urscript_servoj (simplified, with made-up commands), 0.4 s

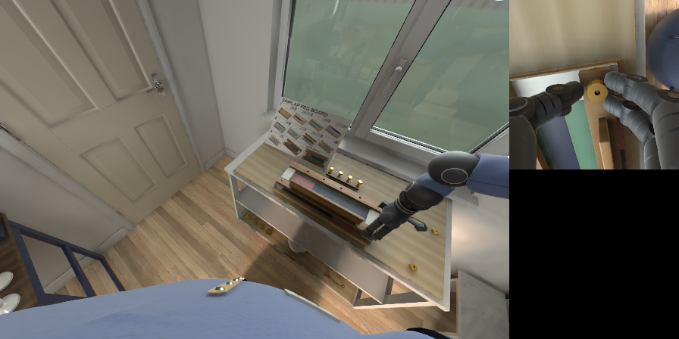R joints 104 68 -126 132 -70 -11 7, 498 -399 831, 0 0 -100, -80 60 0, 22, tips 0 -23 177, 15 21 178, -15 22 179. Torso joints 701. Base. Camera 130 10 1513, 63 15 -76, 23 -97 -1
servoj([1.8211, 1.1927, -2.1948, 2.3075, -1.2131, -0.1941, 0.1247])
rq_move(217)
set_thumb([0.000, -0.023, 0.177])
set_index([0.015, 0.021, 0.178])
set_middle([-0.015, 0.022, 0.179])
set_torso([0.701])
set_base([0.000, 0.000, 0.0000])

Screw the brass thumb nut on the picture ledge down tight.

servoj([1.8266, 1.1809, -2.2111, 2.3074, -1.2028, -0.1994, -0.6703])
rq_move(216)
set_thumb([0.000, -0.022, 0.177])
set_index([0.015, 0.019, 0.178])
set_middle([-0.015, 0.021, 0.178])
set_torso([0.704])
set_base([0.000, 0.000, 0.0004])
